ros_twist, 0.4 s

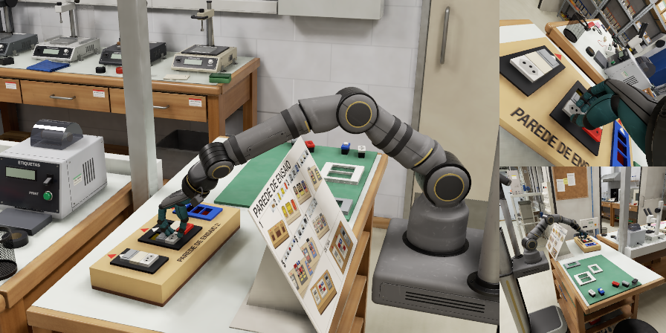R 627 205 82, 0 0 -100, 100 -9 0, 15, tips 13 25 105, 18 54 104, 3 53 105. Base. Camera 28 1427 793, 30 -88 -38, -95 -32 0

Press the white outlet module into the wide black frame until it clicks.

twist: {linear: {x: 0.001, y: 0.002, z: 0.034}, angular: {x: 0.00, y: 0.00, z: 0.00}}
gripper: {position: 0.040}
thumb: {thumb_x: -0.002, thumb_y: 0.006, thumb_z: 0.000}
index: {index_x: 0.000, index_y: 0.001, index_z: 0.002}
middle: {middle_x: 0.000, middle_y: 0.003, middle_z: -0.001}
cmd_vel: {linear: {x: 0.000, y: 0.000}, angular: {z: 0.000}}
